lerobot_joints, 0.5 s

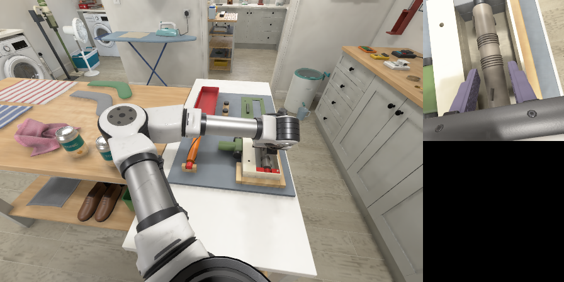R joints -44 103 90 126 117 79 -87, 739 -131 55, 60 0 -80, -1 -100 0, 40. Torso joints 616. Base. Camera 253 10 513, 73 9 -68, 12 -99 0
{"j1.pos": -43.9, "j2.pos": 102.8, "j3.pos": 90.2, "j4.pos": 126.0, "j5.pos": 116.8, "j6.pos": 78.6, "j7.pos": -87.3, "grip.pos": 37, "t1.pos": 616.0, "forward.pos": 0.0, "left.pos": 0.0, "turn_left.pos": 0.0}

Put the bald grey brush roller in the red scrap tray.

{"j1.pos": -43.7, "j2.pos": 102.1, "j3.pos": 91.5, "j4.pos": 126.2, "j5.pos": 118.2, "j6.pos": 78.2, "j7.pos": -87.9, "grip.pos": 0, "t1.pos": 616.0, "forward.pos": 0.0, "left.pos": 0.0, "turn_left.pos": 0.0}
